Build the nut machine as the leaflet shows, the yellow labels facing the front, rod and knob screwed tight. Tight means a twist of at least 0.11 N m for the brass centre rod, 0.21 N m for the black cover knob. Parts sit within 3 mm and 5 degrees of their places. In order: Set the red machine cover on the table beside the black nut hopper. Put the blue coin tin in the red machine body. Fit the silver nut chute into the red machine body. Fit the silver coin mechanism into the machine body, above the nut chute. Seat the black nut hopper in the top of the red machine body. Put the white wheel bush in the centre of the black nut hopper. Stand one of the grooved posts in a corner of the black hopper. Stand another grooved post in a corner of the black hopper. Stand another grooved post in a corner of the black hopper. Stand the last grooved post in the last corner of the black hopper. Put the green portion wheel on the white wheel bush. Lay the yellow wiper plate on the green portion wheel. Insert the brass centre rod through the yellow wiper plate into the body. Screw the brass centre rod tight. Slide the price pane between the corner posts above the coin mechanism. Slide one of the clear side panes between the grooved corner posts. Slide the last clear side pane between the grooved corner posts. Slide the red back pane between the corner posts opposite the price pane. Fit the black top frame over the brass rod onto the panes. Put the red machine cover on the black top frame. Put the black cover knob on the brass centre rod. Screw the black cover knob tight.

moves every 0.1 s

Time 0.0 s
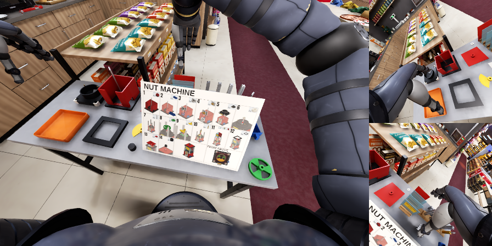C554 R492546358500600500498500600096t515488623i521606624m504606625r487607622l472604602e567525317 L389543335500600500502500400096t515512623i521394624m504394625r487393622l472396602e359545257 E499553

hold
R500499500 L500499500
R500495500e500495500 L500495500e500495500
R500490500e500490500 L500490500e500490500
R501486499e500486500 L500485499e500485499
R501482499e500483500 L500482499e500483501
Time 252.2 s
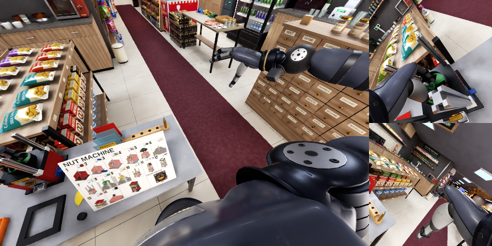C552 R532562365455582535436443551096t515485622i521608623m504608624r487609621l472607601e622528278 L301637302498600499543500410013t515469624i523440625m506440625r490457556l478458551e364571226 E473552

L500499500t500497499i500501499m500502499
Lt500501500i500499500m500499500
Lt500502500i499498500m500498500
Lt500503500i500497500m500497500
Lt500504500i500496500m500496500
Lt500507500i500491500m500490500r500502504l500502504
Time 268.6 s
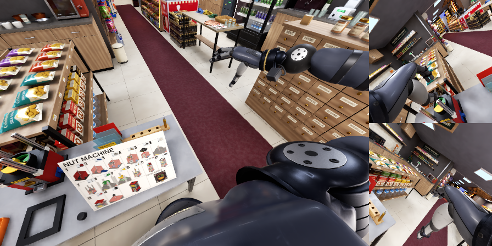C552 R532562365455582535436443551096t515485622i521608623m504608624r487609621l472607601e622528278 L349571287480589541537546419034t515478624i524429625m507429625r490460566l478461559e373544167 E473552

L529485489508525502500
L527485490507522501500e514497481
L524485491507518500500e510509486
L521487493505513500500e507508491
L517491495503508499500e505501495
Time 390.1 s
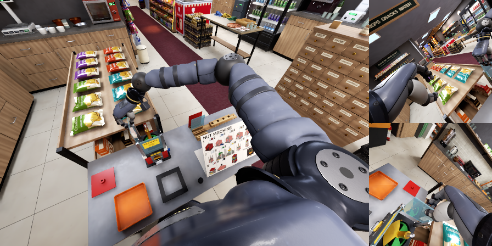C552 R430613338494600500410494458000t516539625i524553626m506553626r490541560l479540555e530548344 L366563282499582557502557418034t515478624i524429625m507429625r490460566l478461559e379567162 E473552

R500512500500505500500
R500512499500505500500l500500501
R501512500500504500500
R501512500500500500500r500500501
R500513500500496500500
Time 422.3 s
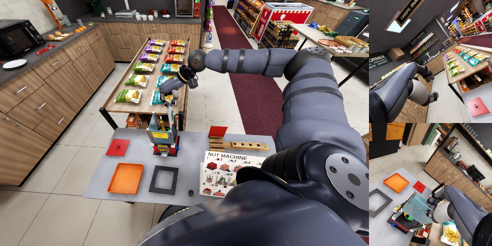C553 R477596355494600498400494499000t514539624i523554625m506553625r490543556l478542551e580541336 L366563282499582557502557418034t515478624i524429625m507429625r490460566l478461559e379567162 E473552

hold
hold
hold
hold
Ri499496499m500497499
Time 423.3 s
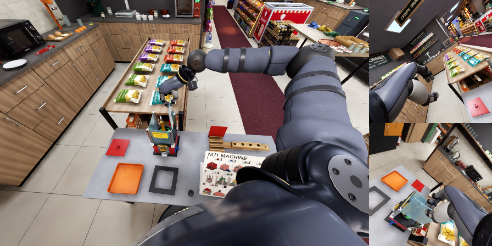C553 R477596355495600503400495500000t514539624i523554625m506553626r490543556l478542551e580539335 L366563282499582557502557418034t515478624i524429625m507429625r490460566l478461559e379566162 E473552

hold
R500500500
hold
hold
R500500499502503501500
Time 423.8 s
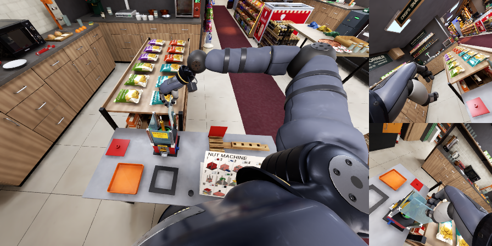C553 R477595356495600506400495500000t514539624i523554625m506553626r490543556l478542551e580538335 L366563282499582557502557418034t515478624i524429625m507429625r490460566l478461559e379566162 E473552

R501500498504506503500
hold
R501499500501502501500
R499502501
R498505501
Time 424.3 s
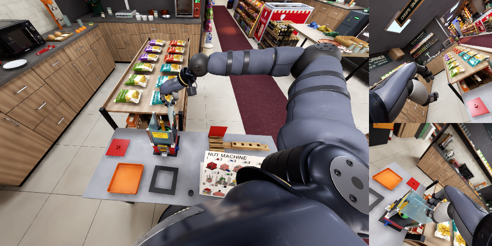C552 R477596356493599510401492506000t514539624i523553625m506553626r490543556l478542551e582538335 L366563282499582557502557418034t515478624i524429625m507429625r490460566l478461559e379566162 E473552

R497507500
R497507499
R498504497
R500502495
hold
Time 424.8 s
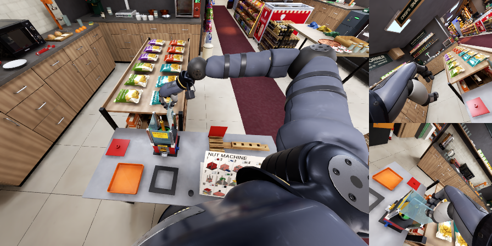C552 R476599354493599510401492506000t514539624i523553625m506553626r490543556l478542551e581539335 L366563282499582557502557418034t515478624i524429625m507429625r490460566l478461559e379566162 E473552

R503500499
R504499499
R504499499
R504500500
R503500499t501507498m500495498
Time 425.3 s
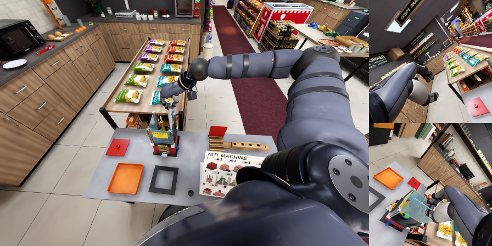C552 R478599354493599510401492506000t514539624i523554625m506553626r490543556l478542551e583539334 L366563282499582557502557418034t515478624i524429625m507429625r490460566l478461559e379566162 E473552

R501500498
R498500498
R497500498499499500500
R497500499498498500500
R498501502498498500500
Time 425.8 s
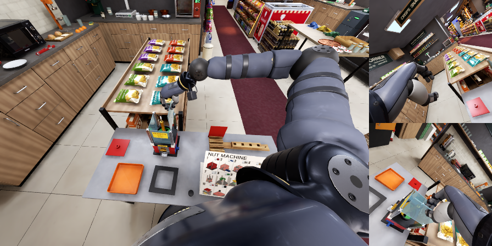C552 R477599353493599508400492505000t515539624i523554625m507552626r490543556l478542551e582540335 L366563282499582557502557418034t515478624i524429625m507429625r490460566l478461559e379566162 E473552

R499501505496498500500
R500501506495498501500
R500502506496499501500
R500503505497499500500
R500502503
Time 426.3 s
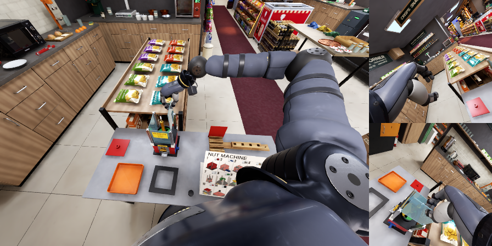C553 R477600356492600501400492502000t515539624i523554625m507552626r490543556l478542551e580542336 L366563282499582557502557418034t515478624i524429625m507429625r490460566l478461559e379566162 E473552

R500501503
R501501503500501500500
R501501502500502500500e499496500
R502500501500503500500
R502499500500503500500
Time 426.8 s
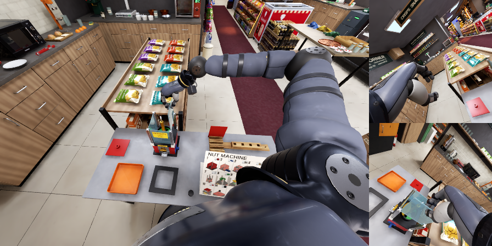C553 R477601357492600501400492505000t515539624i523554625m507552626r490543556l478542551e580541336 L366563282499582557502557418034t515478624i524429625m507429625r490460566l478461559e379566162 E473552

R502500499500504500500
R502501499500504500500
R502501500500503500500
R501501500500501500500
R499500499500498500500
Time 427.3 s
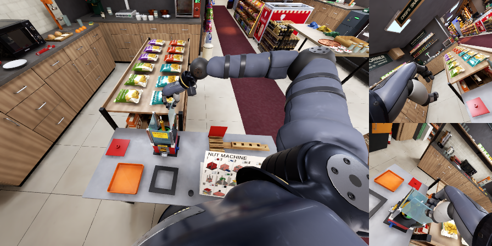C552 R478601357492600501401492510000t515539624i523553625m507552626r490543556l478542551e581541335 L366563282499582557502557418034t515478624i524429625m507429625r490460566l478461559e379566162 E473552

R498500499500497500500
R498501500500498500500
hold
hold
hold
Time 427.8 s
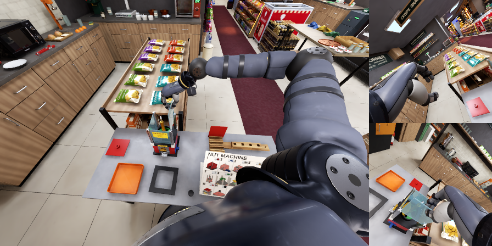C552 R478601357492600501401492507000t515539624i523553625m507552626r490543556l478542551e581541335 L366563282499582557502557418034t515478624i524429625m507429625r490460566l478461559e379566162 E473552

R501502500500497500500t500506498i500498499m499497499
R501506501500494500500t500505498m499498499r500500501l500499501
R500510501500494500500t500504499i500499500r500499502l500499502
R500512500500496500500m500498499r500499503
R500512500500500500500t500503499l501500502
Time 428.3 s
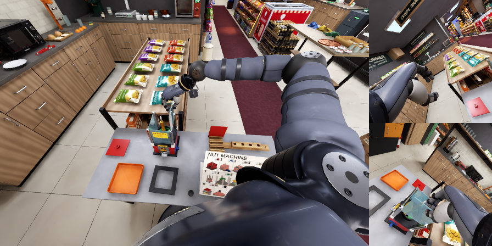C553 R478606357492600500400492500000t515538624i524554626m506553626r490542559l478541553e580544336 L366563282499582557502557418034t515478624i524429625m507429625r490460566l478461559e379566162 E473552

R500512500500503500500r500500502
R500512499500505500500t500503499l501499502
R500512499500505500500r500500502
R500512500500505500500e498500501
R500513500500505500500i500499499e498498501
